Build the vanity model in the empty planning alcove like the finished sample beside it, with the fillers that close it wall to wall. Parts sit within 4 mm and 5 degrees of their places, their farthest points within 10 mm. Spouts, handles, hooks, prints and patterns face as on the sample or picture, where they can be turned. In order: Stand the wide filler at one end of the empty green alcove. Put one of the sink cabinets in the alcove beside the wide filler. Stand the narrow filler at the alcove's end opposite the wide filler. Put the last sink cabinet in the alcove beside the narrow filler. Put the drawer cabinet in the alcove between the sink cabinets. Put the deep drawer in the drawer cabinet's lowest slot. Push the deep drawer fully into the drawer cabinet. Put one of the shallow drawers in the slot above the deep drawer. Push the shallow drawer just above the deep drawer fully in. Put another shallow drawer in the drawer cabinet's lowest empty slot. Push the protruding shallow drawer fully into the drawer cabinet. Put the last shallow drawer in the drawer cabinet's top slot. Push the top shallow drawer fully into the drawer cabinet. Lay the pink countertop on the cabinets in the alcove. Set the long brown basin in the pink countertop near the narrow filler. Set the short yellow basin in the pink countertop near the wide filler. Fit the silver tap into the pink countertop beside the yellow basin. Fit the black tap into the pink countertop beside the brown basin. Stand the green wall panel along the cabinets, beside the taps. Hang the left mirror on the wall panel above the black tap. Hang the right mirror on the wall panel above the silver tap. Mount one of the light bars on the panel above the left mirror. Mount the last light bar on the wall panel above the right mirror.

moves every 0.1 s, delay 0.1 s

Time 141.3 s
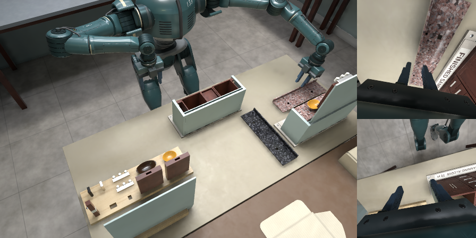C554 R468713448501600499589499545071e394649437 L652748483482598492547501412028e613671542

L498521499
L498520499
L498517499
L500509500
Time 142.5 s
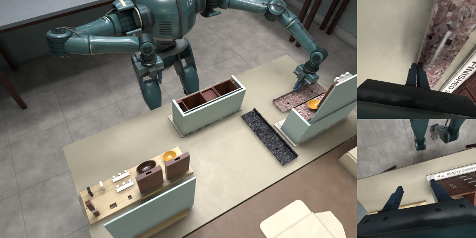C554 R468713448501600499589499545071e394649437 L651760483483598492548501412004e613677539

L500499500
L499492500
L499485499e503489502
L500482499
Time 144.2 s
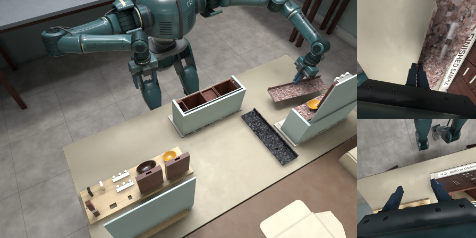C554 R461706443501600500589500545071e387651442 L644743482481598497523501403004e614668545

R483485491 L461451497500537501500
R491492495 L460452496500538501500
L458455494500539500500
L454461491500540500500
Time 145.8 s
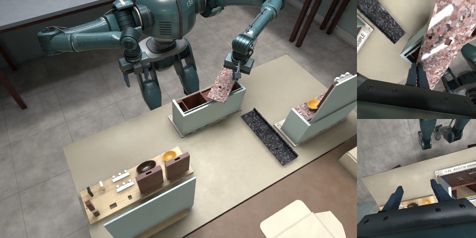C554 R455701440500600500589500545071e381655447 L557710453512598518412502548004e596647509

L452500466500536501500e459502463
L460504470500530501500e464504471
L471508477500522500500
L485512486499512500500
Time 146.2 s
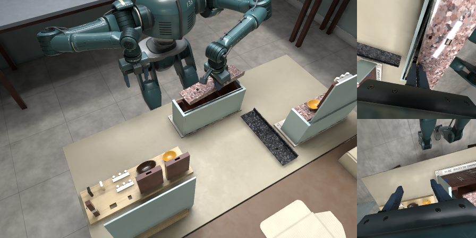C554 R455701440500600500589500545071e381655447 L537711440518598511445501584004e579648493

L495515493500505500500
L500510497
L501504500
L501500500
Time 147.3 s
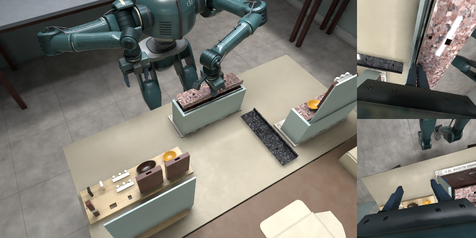C554 R455700440500600500589500545071e381655447 L535717437519598509452501588004e575652489

L497505498500500502500
L498506499
L500507500
L502504501
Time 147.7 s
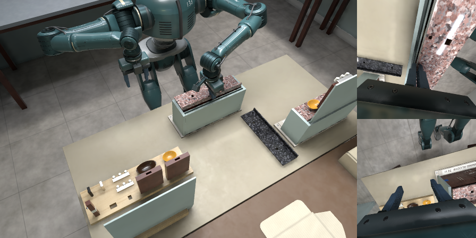C554 R455701440500600500589500545071e381655447 L534719437516598509452500588004e575654488

L502501502
L502499502
L502499502
L501500501
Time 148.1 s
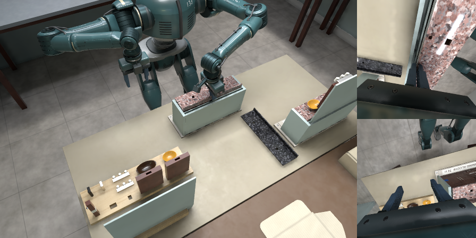C554 R455700440500600500589500545071e381655447 L535721437517598509452500588004e576654489

L501502501501500499500
L500503501502500498500
L500503500
L500502499
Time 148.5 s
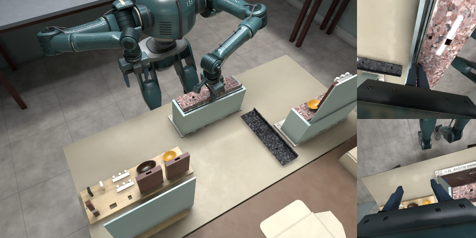C554 R455701440500600500589500545071e381655447 L535721437518598510452500588004e575655488

L500502499
hold
hold
hold
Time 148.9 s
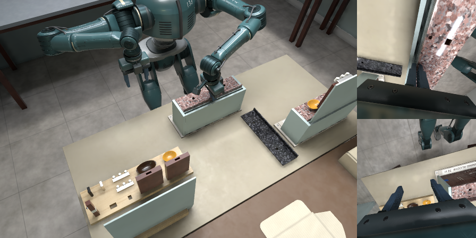C554 R455700440500600500589500545071e381655447 L535723437518598510452500588004e575655488

L500500500500500500514
hold
hold
hold
R500502497500496500500 L500495500
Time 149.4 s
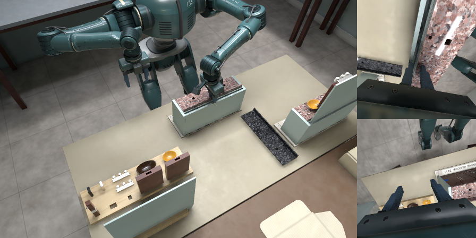C554 R455700440500600500589500545071e381655447 L535723437518598510452500588018e575655488

R501505493500490501500 L500486500
R501509486501481501537 L504478504
R502513479501472502500 L512474510499500501500e514482513
R502517474501465503500e510496491 L522472518499500502500
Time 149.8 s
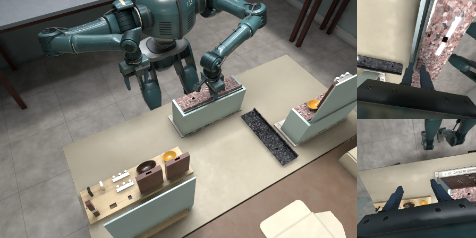C554 R455703437499600500581500559072e381655446 L535717437518598510452500588018e576653489

R503519471501462503500e511496490 L531471526499500503500
R503519469500460503500e513498489 L536471531498500503500
R503519469500459503500e512500489 L537471533498500503500
R503519470501460503500e512500489 L536471533499500503500
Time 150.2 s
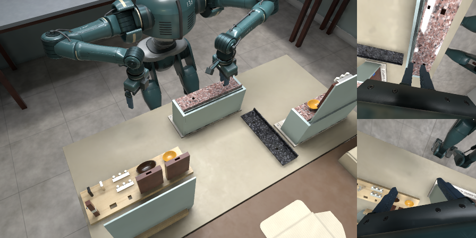C554 R456711424494600500538502592108e386654441 L548705447515599507452501588018e589645502

R503519469500460503500e513502489 L537471532499500503500
R503519469499459503500e511500491 L537470531499500503500
R503519469499459502500 L537470532498500503500
R503519468499460502500 L537471532498500503500
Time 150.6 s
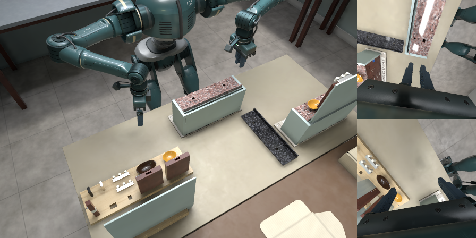C554 R458719411491599495479503598108e392654437 L564692461510599505452501588018e602642522

R504519468498460502500 L538471532499500504500
R504519469498460502500 L537472530499500504500
R504519469497460502500 L535473529498500503500e508502538
R505519469497459501500 L529477525499500502500e504499532
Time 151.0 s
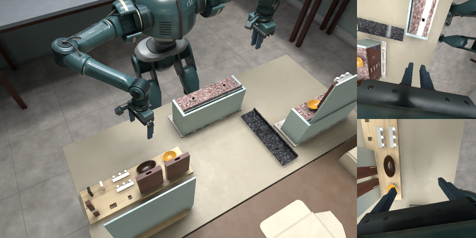C554 R459727397492599488427503568108e397657433 L581679475505600502452501588018e609643541

R505519469497459501500 L521483518500500501500e500495523
R505519468496460501500e508505495 L511491509500500501500e499495513
R505519468496460501500 L505496503
R505518470496461501500
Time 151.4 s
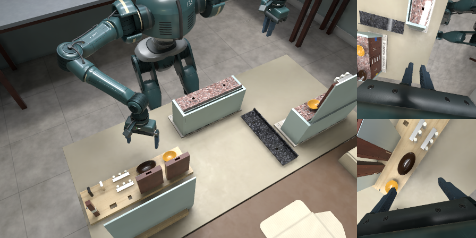C554 R462736383500598480401503515108e400659431 L590671483502600500451501587018e610642552

R505517472497463501500
R504515478497469500500
R503510485498478500500
R501505491499487500500
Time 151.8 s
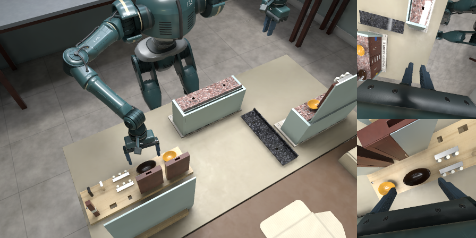C554 R464743372510597479407501462108e404664428 L590671483502600501451501587018e610642552

R501502496499494500500
hold
R500500500
hold
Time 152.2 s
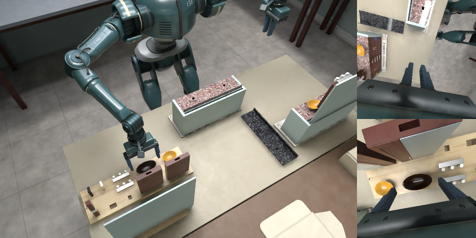C554 R464745369513597479413501451108e405665428 L590671483502600501451500587018e610642552

hold
hold
R500506499
R500512499
R500516498
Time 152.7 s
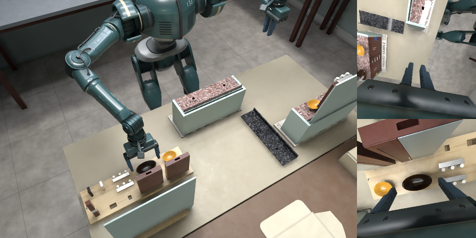C554 R464746369513597479413501451108e405665428 L590671483502600501451501587018e610642552

R500516498
R500515498500501500500
R501513499
R501508499
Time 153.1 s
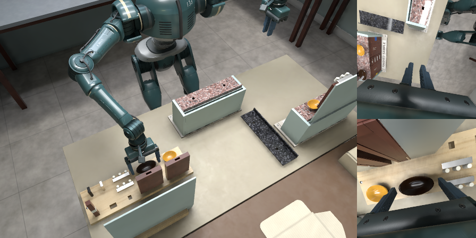C554 R464753368513597479412501452108e408668427 L590671483502600501451500587018e610642552

R500502500499500500478
hold
R500500500500500500500
hold
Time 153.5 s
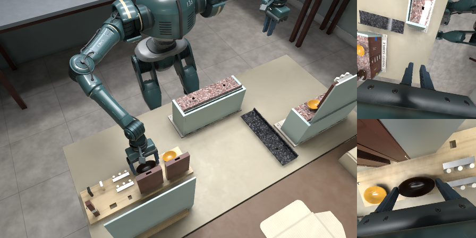C554 R464754368513597478412500452091e408669427 L590671483502600501451501587018e610642552

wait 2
R500499500500500500496
R500493500e500493500 Le500500500
R500486501
R504479509
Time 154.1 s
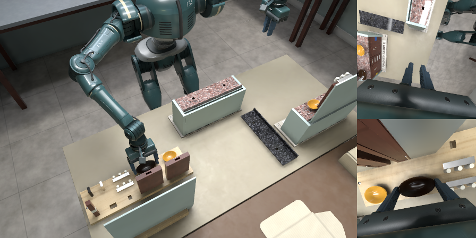C554 R464753368513597478412501452090e408668427 L590671483502600501451500587018e610642552

R508474518
R511465527
R514459534
R515456537
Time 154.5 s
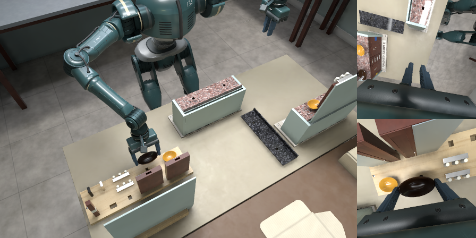C554 R467742375513597478412500452090e404663429 L590671483502600501451500587018e610642552

R516456538
R517457539
R519459539e502481503
R524464541e509479500
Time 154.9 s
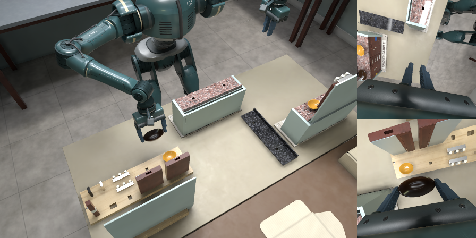C554 R474723392513597477412500452090e399656432 L590671483502600501451500587018e610642552

R529471543501500501500
R534480544
R538487544 L500500500
R540494544e539484490
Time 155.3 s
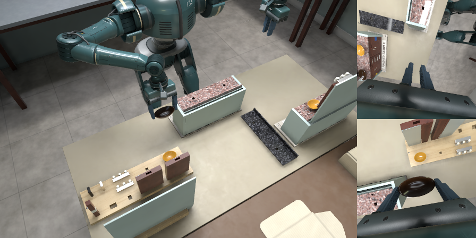C554 R486710410512597478412500452090e406648431 L590671483502600501451500587018e610642552

R541499544e545483492
R542500543e549485494
R543500542e552487496
R544500541e555489500
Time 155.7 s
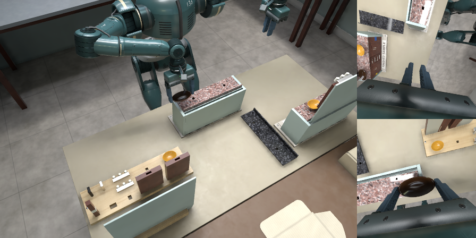C554 R504708429512597478412500452090e425641427 L590671483502600501451500587018e610642552

R546500539e557492504
R548500535e558495508
R551500531e558498512
R554500525e557502516
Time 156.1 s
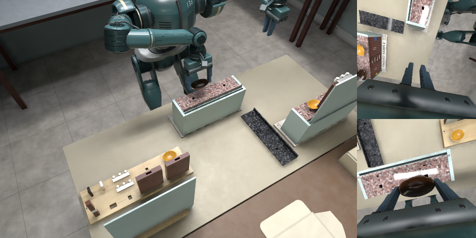C554 R523708447511597479412500452090e450637429 L590671483502600501451500587018e610642552

R554501521e552505518
R546504515e543508517
R535508510e531509513
R520513505
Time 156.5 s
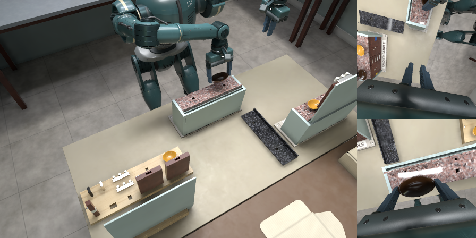C554 R545709457511597479412500452090e473639437 L590671483502600501451500587018e610642552

R508515501
R502511499
hold
hold
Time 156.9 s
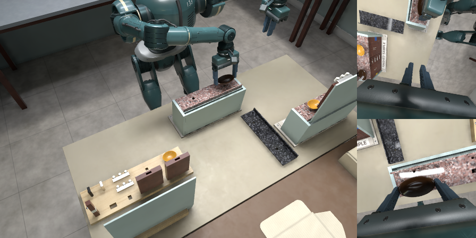C554 R551715458512597479412500452090e479642439 L590671483502600501451500587018e610642552

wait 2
R500501500
R500504500500499500500
R500506500
R500506500
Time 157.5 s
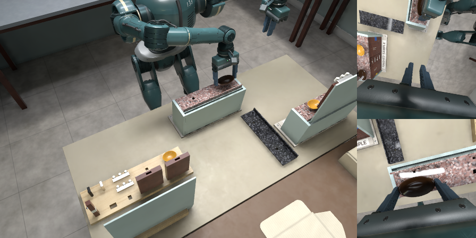C554 R551715458512597479413500451090e479643439 L590671483502600501451500587018e610642552

R499506500
R499506500
R500507500
R500508500
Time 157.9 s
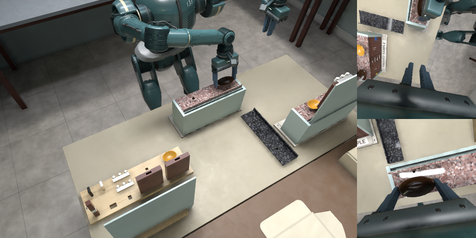C554 R551717458512597479413501451090e479644439 L590671484502600501451501587018e610642552

R500506500
hold
R500500500
hold
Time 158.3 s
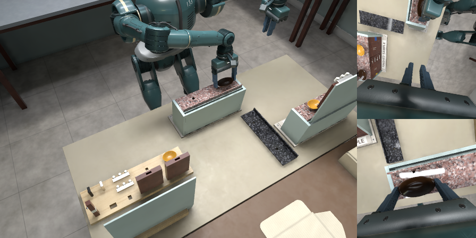C554 R551719458512597479413500451090e479644439 L590671484502600501451501587018e610642552

hold
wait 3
R500500500500500500512
hold
hold
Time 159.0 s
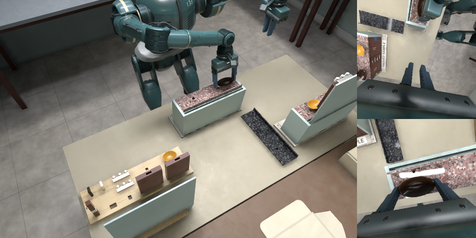C554 R551719458512597479413500451090e479644439 L590671483502600501451500587018e610642552

hold
R500496500
R500486500
R495480494501500500500
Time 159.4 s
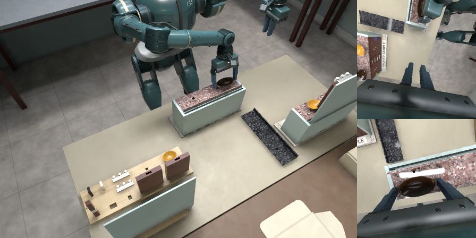C554 R551718458512597479413500451102e479644439 L590671483502600501451500587018e610642552

R485481482
R475484470502500501479
R468488460503500502500
R464491456503500502500
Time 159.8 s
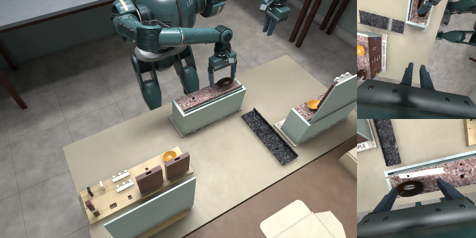C554 R545710451512597481413501451098e470641435 L590671483502600501451501587018e610642552

R462494454503500502500
R462497454503500502500
R462499454503500502500e458504491
R462500454503500502500
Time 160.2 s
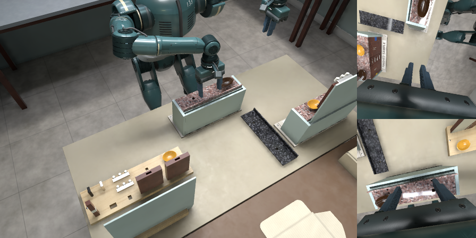C554 R529707431509598485413501451081e451643427 L590671483502600501451501587018e610642552

R462500454503500502500
R462506455503500502500
R464513455503500502500
R466522458503501502500
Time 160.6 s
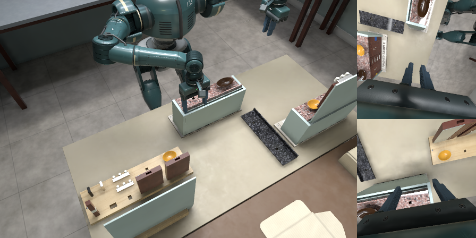C554 R513708411507599490413501451081e435646424 L590671483502600501451501587018e610642552

R469532462503501502500
R473540467503500502500e491519497
R476546471503500502500e497519497
R479548475502500502500
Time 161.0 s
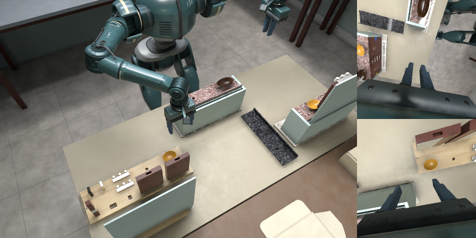C554 R499721394504600495413501451081e428655423 L590671483502600501451501587018e610642552

R481548477502500502500
R483541480502500501500
R488529486
R494516492501500500500
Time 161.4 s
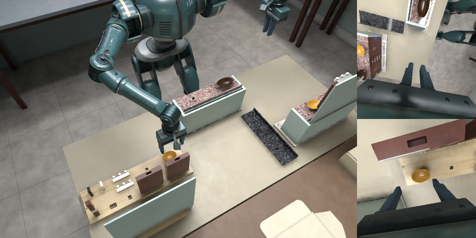C554 R491741384501600499413501451081e429665422 L590671483502600501451500587018e610642552

R498507496
hold
hold
hold
